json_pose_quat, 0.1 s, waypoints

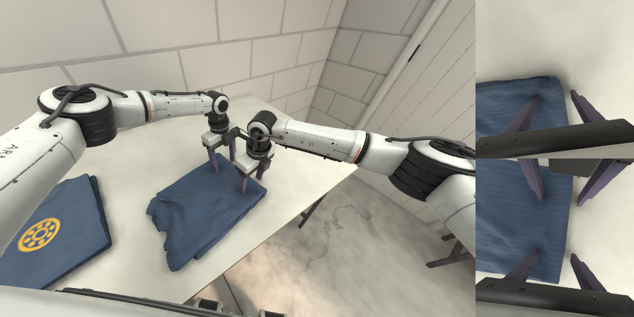R 493 12 22, 4 6 -100, 78 -62 0, 81. L 576 127 21, -4 -4 -100, 79 -62 -1, 81. Base. Head 8 46. Camera 149 11 503, 69 10 -72, 14 -99 0
{"right": {"position": [0.493, 0.012, 0.022], "rotation": [0.017, -0.900, -0.434, -0.033], "gripper": 0.081}, "left": {"position": [0.576, 0.127, 0.021], "rotation": [0.011, 0.898, 0.438, -0.029], "gripper": 0.081}, "base": [0.000, 0.000, 0.000], "head": [0.141, 0.799]}

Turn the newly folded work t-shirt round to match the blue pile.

{"right": {"position": [0.492, 0.014, 0.021], "rotation": [0.016, -0.901, -0.433, -0.031], "gripper": 0.074}, "left": {"position": [0.575, 0.127, 0.019], "rotation": [0.013, 0.900, 0.434, -0.030], "gripper": 0.074}, "head": [0.156, 0.797]}
